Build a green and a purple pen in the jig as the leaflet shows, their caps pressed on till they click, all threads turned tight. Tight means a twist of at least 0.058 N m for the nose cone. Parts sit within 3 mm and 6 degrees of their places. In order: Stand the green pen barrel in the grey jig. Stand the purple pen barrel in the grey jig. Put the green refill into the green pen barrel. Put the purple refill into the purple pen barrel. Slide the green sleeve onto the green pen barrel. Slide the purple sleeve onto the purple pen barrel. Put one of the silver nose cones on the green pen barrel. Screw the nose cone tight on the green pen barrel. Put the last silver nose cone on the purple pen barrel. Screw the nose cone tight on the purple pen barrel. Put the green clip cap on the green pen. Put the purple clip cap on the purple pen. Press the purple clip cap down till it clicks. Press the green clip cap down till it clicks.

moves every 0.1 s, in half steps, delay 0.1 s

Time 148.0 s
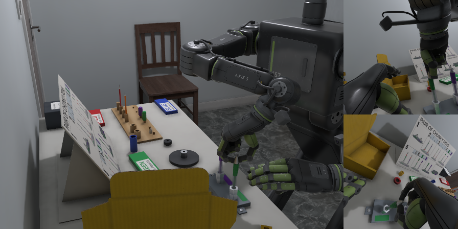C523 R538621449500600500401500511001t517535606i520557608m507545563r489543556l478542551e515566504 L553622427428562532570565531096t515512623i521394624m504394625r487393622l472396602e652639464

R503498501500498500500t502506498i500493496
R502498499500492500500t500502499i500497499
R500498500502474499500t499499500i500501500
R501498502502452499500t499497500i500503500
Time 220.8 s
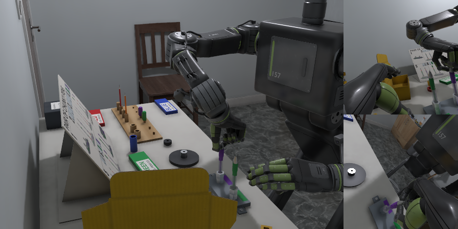C523 R532621466500600500570500571001t518534605i518557607m507543571r490540563l479539557e503561517 L553622427428562532570565531096t515512623i521394624m504394625r487393622l472396602e652638465

R497500503500594500500m500500497r500500497
R496498501500604500500m500500497r500500497l500500498e456496578
R496498501497606499500i501491495m500500497r500500497l500500498
R497498503498606501500e463484590
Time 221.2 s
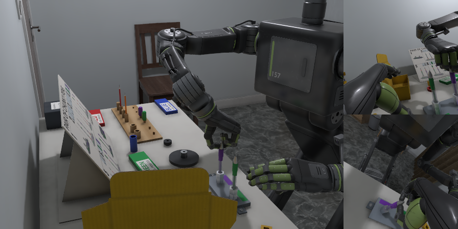C523 R531621466500600500600500507001t517535606i519557608m507544568r491540560l479539554e494560532 L553622427428562532570565531096t515512623i521394624m504394625r487393622l472396602e652639465

R497498503498606501500m500500497r500501497l500501498
R497498503498598501500e482462573
R499498503497590499500m500500497l500501498
R500498504497578499500m500501498r499501499e501440538
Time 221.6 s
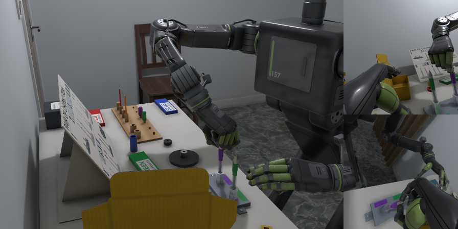C523 R531621466500600500579500439001t517535606i518557608m507544564r491541557l479540552e490553548 L553622427428562532570565531096t515512623i521394624m504394625r487393622l472396602e652639465

R500498504498564501500
R499498503500558500500
R501498502500552500500r500502499l500501499
R501498504500548500500e530428483
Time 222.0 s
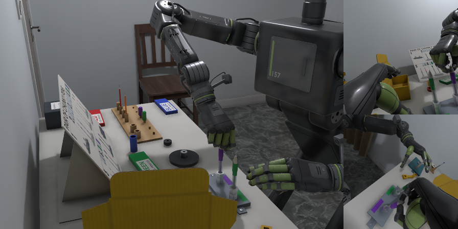C523 R530621466500600499546500411001t517535606i518557608m507544563r490542556l478541551e494537549 L553622427428562532570565531096t515512623i521394624m504394625r487393622l472396602e652639465

R502498506500542500500e519460489
R502498506502540499500e502496499
R500498504500542500500
R499500503500546500500
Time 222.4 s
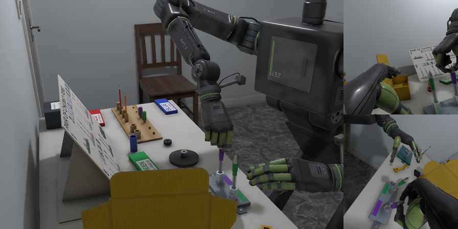C523 R531621467500600500517500402001t517535606i518557608m507544563r490543556l478542550e495534549 L553622427428562532570565531096t515512623i521394624m504394625r487393622l472396602e652639465

R499500503500552500500
R499498503500564500500
R501498502500578500500e499528464
R503500503500592500500e512514436
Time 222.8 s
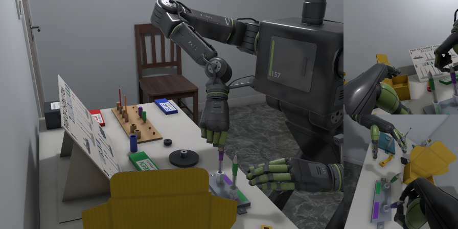C523 R530621467500600500472500404001t517535606i518557608m507544563r490543556l478542550e493541546 L553622427428562532570565531096t515512623i521394624m504394625r487393622l472396602e652639465

R503498503500602500500
R503498503501606502500e533508405
R501500504501606502500
R503500503501606502500e542516412
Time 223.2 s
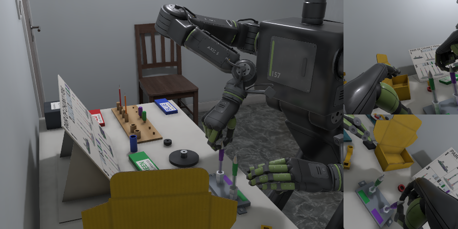C523 R531621467500600499414500449001t517535606i518557608m507544563r490543556l478542550e499544528 L553622427428562532570565531096t515512623i521394624m504394625r487393622l472396602e652639465

R503498503502608499500
R505498502502608499500
R505498502502606499500t501508497i502490494e524564450
R503500503502590499500e515570467
